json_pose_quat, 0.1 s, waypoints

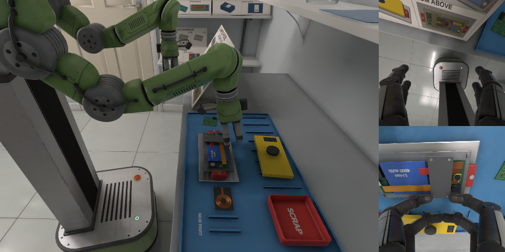R 520 -232 50, 20 -5 -98, 22 98 0, 28, tips 19 -23 132, 18 20 132, -18 7 126, -18 -6 126. L 372 122 125, 0 0 -100, 0 -100 0, 126, tips 18 74 147, 18 -74 147, -18 -74 147, -18 74 147. Base. Camera 288 -692 465, 16 79 -59, 98 -20 0
{"right": {"position": [0.520, -0.232, 0.050], "rotation": [0.104, 0.110, 0.988, -0.012], "gripper": 0.028, "thumb": [0.019, -0.023, 0.132], "index": [0.018, 0.020, 0.132], "middle": [-0.018, 0.007, 0.126], "ring": [-0.018, -0.006, 0.126]}, "left": {"position": [0.372, 0.122, 0.125], "rotation": [0.001, -1.000, 0.000, 0.001], "gripper": 0.126, "thumb": [0.018, 0.074, 0.147], "index": [0.018, -0.074, 0.147], "middle": [-0.018, -0.074, 0.147], "ring": [-0.018, 0.074, 0.147]}, "base": [0.000, 0.000, 0.000]}

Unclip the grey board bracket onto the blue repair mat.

{"right": {"position": [0.503, -0.256, 0.066], "rotation": [0.103, 0.190, 0.976, -0.017], "gripper": 0.014, "thumb": [0.018, -0.014, 0.127], "index": [0.018, 0.006, 0.125], "middle": [-0.018, 0.006, 0.126], "ring": [-0.018, -0.005, 0.126]}, "left": {"rotation": [0.000, -1.000, 0.000, 0.000]}}
